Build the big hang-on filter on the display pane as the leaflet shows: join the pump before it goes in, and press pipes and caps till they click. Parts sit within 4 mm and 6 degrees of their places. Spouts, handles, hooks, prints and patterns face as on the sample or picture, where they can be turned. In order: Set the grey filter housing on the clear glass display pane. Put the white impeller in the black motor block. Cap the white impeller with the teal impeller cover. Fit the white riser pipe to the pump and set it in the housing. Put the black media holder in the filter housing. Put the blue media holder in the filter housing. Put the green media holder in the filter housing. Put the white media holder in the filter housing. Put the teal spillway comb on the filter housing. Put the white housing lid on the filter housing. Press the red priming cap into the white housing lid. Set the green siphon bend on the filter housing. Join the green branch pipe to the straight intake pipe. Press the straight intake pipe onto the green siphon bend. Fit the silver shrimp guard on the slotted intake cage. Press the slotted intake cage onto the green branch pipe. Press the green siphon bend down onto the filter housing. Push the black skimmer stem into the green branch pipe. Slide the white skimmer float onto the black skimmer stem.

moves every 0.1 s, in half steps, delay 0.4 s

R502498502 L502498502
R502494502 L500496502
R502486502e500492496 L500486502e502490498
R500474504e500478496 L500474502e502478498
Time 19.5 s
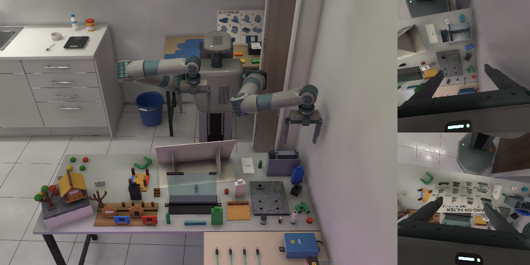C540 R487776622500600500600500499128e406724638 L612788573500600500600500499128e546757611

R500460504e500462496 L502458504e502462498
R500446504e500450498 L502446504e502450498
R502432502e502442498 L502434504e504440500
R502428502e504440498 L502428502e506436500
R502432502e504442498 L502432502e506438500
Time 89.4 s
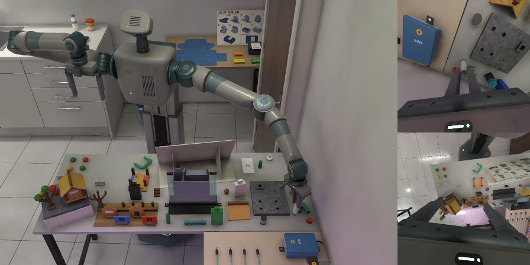C540 R369730590500600500597500474128e293678626 L608842527515598510446500584019e569751596

L533470628500472502500
Re503500495 L532486626500474500500e527466594
L527502613500478500500
L522512591500482500500
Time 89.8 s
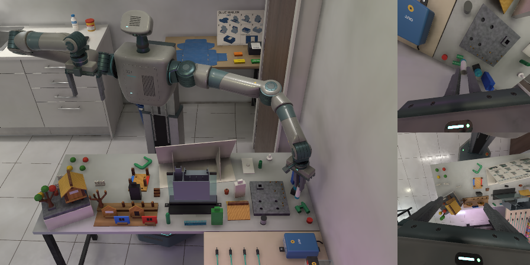C540 R369730590500600500597500474128e293679626 L613832545514598511435500576019e578742613

L514520567500486502500
L507522539
L503520520
L500514510
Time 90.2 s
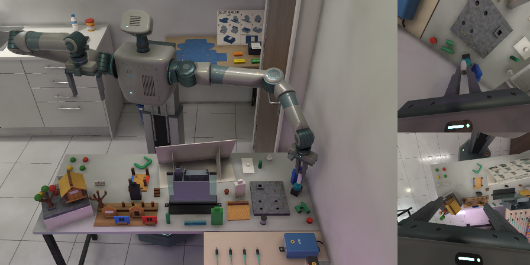C540 R369730590500600500597500474128e293679626 L619831565512598513424500565019e584735632

L499506504
hold
hold
L499498502
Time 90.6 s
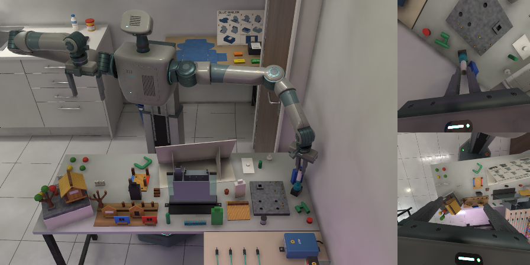C540 R369730590500600500597500474128e293679626 L620834570510599514422500563019e584734634

hold
hold
hold
hold
L498498500
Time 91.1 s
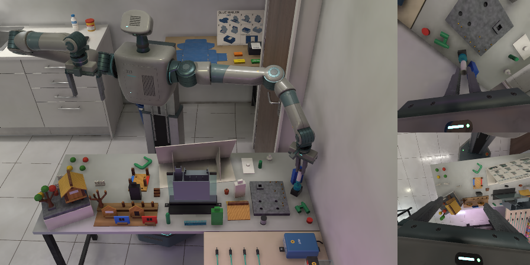C540 R369730590500600500597500474128e293679626 L620835570510599514422500563019e584734634

L500500500
L500504498
L500506500
L498510500
L499512502
L499514502
L499516502
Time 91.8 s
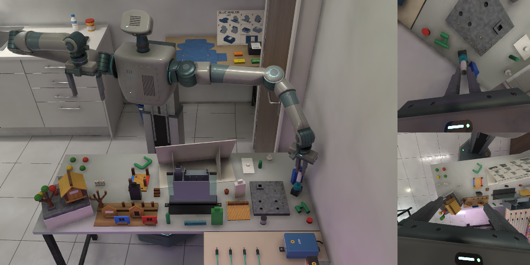C540 R369730590500600500597500474128e293679626 L620835570510599514422500563019e584734633

L499514502
L499512502
L499506502
hold
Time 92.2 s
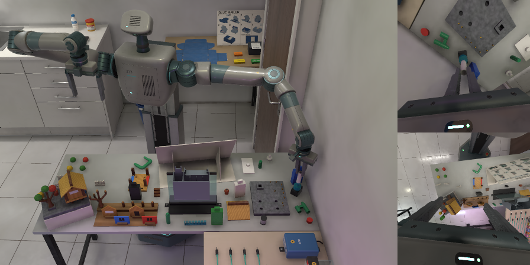C540 R369730590500600500597500474128e293679626 L620838570510598514422500563019e584735632

hold
hold
L499506502
L499516502
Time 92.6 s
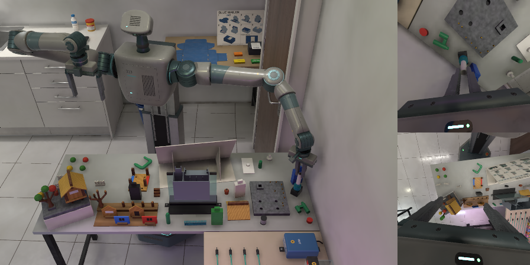C540 R369730590500600500597500474128e293679626 L620840570510599514422500563019e584735631

L499524502
L499530502
L499532502
L500530502
L500518502
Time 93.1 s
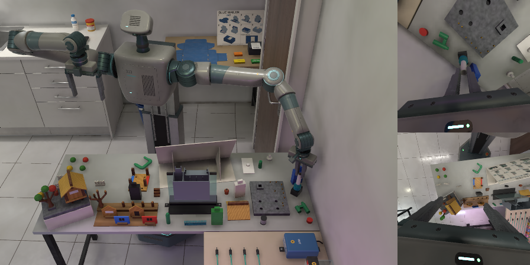C540 R369730590500600500597500474128e293679626 L620841570511599514422500562019e584736631

L500508502
L500502502
L500496502
L499496502
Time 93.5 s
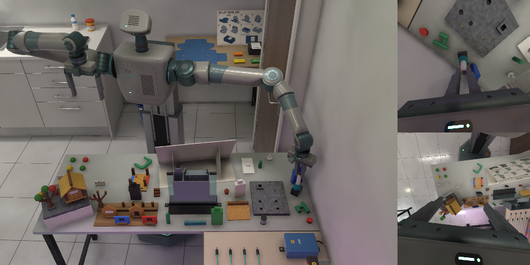C540 R368731590501600500597499474128e293678626 L620841570511598513422501562019e584736630

hold
L497496503500500498500
hold
L499496502
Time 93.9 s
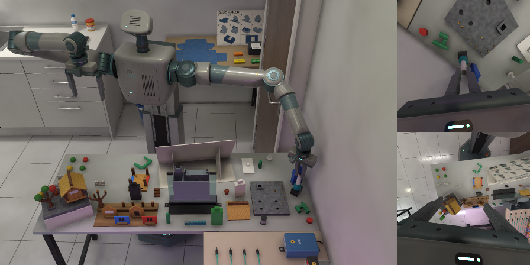C540 R369730590500600500597500474128e294679626 L620841570510599514422499562019e584736631

hold
L499490502
L499482502
L494466499
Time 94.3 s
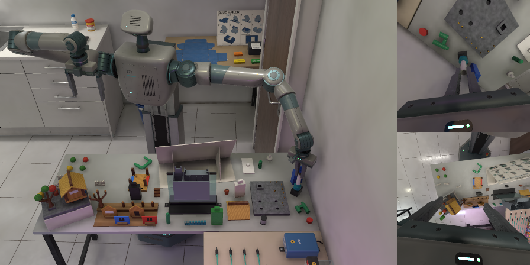C540 R369730590500600500597500474128e293679626 L620841570511598514422500563019e584735631

L487446497500498500500
L469428489500496500500
L450414479500492500500e504496516
L427406468500490500500
L412402460500486500500
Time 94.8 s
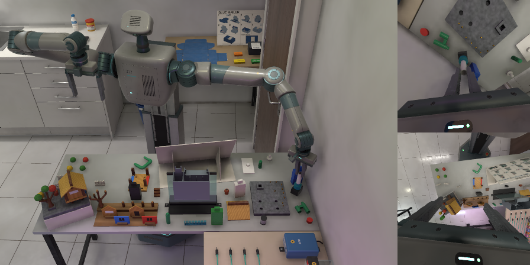C540 R369730590500600500597500474128e293679626 L620838569511598514422500563019e584735632

L400402454500486500500
L394402452500484500500
L391402450500484500500
L392402452500484500500
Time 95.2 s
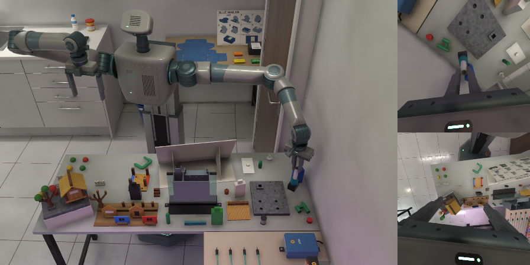C540 R369730590500600500597500474128e293679626 L612825565511598514419500559019e585733635

L392404452500484500500
L394404452500484500500
L394404452500484500500
L392404452500484500500
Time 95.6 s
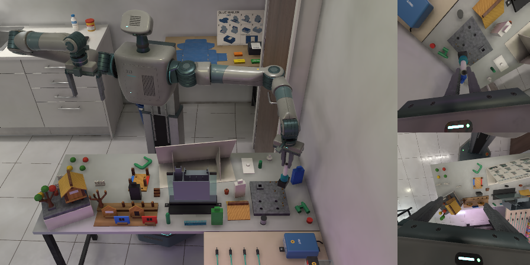C540 R369730590500600500597500474128e293678626 L595810557510598515415500552019e584733633

L405416457500486500500
L429436470
L453456483500494502500
L469468489
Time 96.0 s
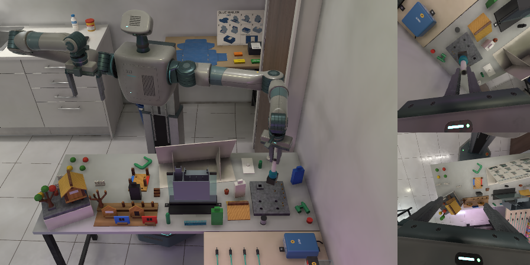C540 R369730590500600500597500474128e293678626 L578795549508598516410500544019e582735624

L473474492500496500500
L475476490500496500500
L473476490
Re501504496 L473476490500496500500e490490476
